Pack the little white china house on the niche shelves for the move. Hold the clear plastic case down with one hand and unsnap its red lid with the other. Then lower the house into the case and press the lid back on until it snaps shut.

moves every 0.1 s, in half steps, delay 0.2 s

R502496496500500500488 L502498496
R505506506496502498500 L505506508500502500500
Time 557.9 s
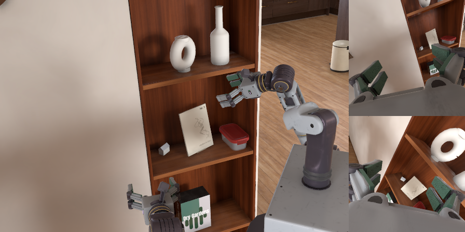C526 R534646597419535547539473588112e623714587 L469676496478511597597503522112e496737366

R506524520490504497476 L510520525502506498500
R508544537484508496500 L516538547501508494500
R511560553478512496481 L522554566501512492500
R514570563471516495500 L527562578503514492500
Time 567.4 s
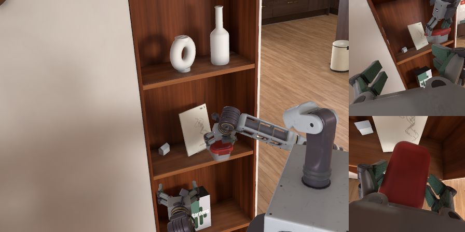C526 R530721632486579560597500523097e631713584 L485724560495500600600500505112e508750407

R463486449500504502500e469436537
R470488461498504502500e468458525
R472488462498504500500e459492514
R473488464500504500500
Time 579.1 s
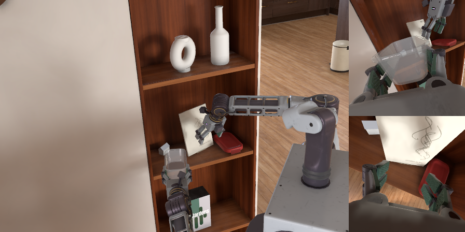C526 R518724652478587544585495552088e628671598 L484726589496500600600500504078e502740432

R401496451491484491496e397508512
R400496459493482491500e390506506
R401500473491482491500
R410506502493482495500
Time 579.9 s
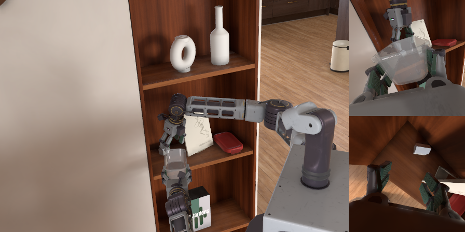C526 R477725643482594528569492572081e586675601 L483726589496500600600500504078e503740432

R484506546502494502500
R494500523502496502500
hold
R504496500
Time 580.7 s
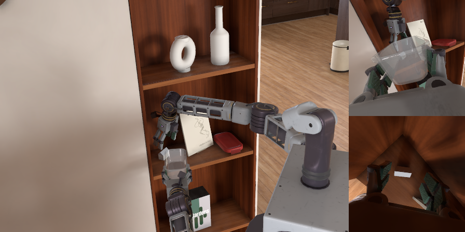C526 R470729656480594526563492577081e574676598 L484726589496500600600500504078e503740432

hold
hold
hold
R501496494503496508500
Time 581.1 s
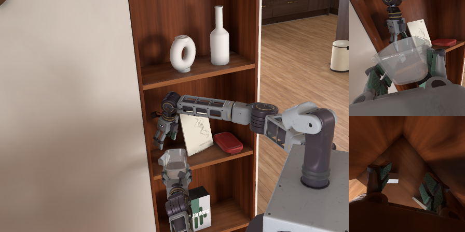C526 R470729656480594526563492577081e574676598 L484726589496500600600500504078e503740432

R499496492505492514497
R501498490508490519500
R501498486508488523500
R501498484508486525500
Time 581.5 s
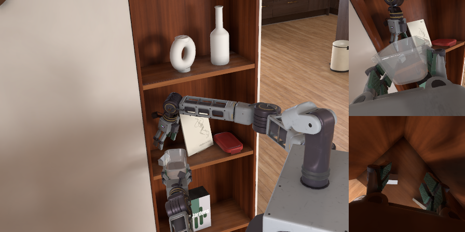C526 R469729656475593527561493579079e578677599 L484726589496500600600500504078e503740432

R499498484508484525494
R495514490506488520500
R494530497505492514500
R490534499503496508500
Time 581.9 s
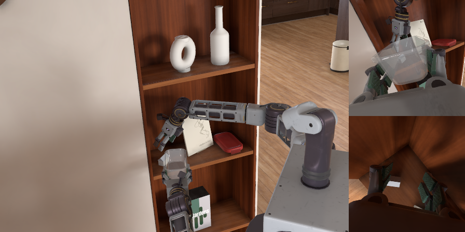C526 R469730653456585530554498584072e590679601 L484726589496500600600500504078e503740432

R490530501500498504500
R488524503
R490520503
R496510500
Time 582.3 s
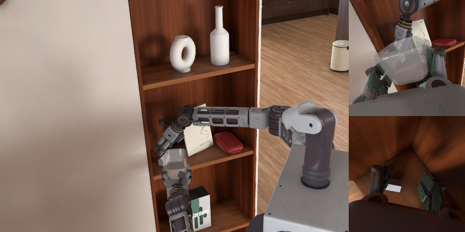C526 R467737654449581530550500586072e591682601 L484726589496500600600500504078e503740432

hold
hold
R502498498502500500476
hold
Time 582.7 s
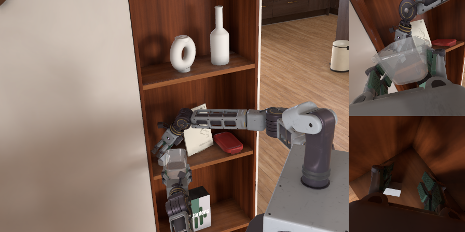C526 R465740655449581529550500586072e589683601 L484726589496500600600500504078e503740432

hold
hold
hold
hold
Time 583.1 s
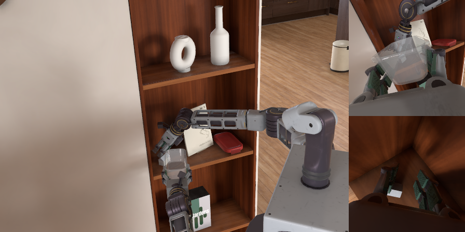C526 R465740655449581530550500586048e589683601 L484726589496500600600500504078e503740432

R504480496500500500504
R503464494500500500514
R507450485500498500500
R512454473500496500510
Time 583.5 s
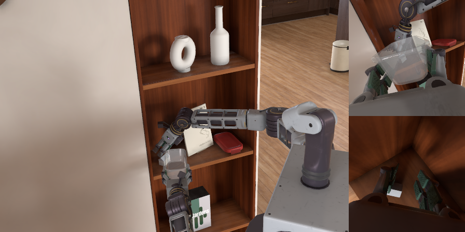C526 R465738655449581530551500586056e589683601 L484726589496500600600500504078e503740432

R518468460500496500500
R522482452500496500508e524488504
R520490454500496500500
R515492464500496500500
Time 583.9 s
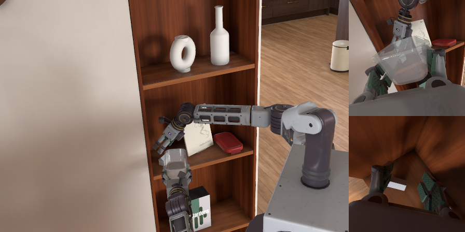C526 R468731649449581528548500587074e594681602 L484726589496500600600500504078e503740432

R508496479
R503496492
hold
hold
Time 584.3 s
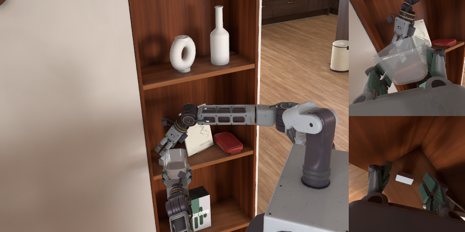C526 R470730643448581528547500588078e599679602 L484726589496500600600500504078e503740432

R496512498500504500494
R492528499500506500500
R490534501500506500500
R488526503
R490522503
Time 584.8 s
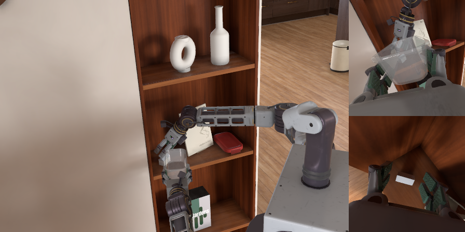C526 R469734643449581528549500587078e597680602 L484726589496500600600500504078e503740432

R492520503
R496512500
hold
hold
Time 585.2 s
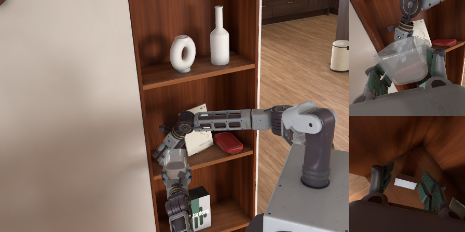C526 R467740645449581529550500587072e594682601 L484726589496500600600500504078e503740432

R502494498500500500476
hold
hold
hold
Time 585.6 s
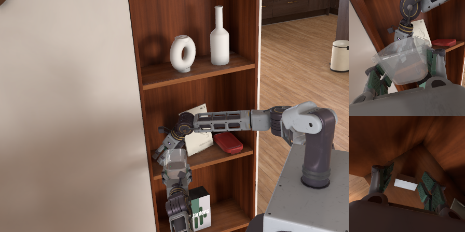C526 R467740645449581529550500587068e594682601 L484726589496500600600500504078e503740432

hold
R502496496502500500493
R502496496502500500504
hold
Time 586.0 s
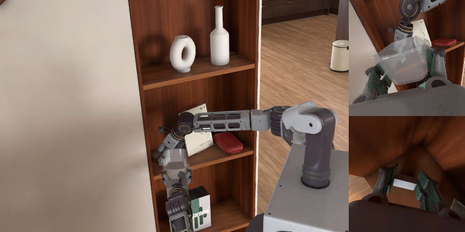C526 R467740645449581529550500587053e593682601 L484726589496500600600500504078e503740432

hold
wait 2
R506474495
R511452493
R515428491
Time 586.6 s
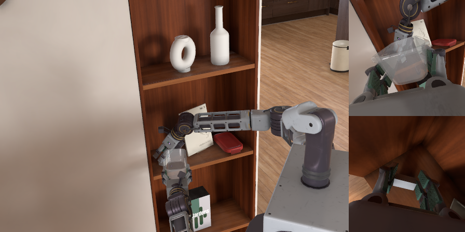C526 R467740645449581529550500587053e594682601 L484726589496500600600500504078e503740432

R517420486500498500500
R518408476500496500500
R517404464500494500500
R518400458500494500500
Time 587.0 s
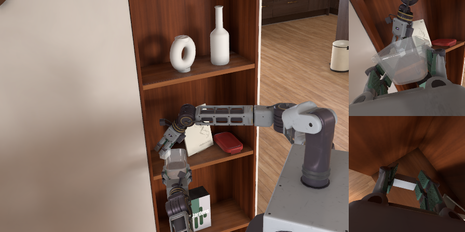C526 R469728643449581529550500587053e597679602 L484726589496500600600500504078e503740432

R519402450500492500500
R522406440500486500500
R523420428498480498500e518480500
R526442415498472500500e526484502
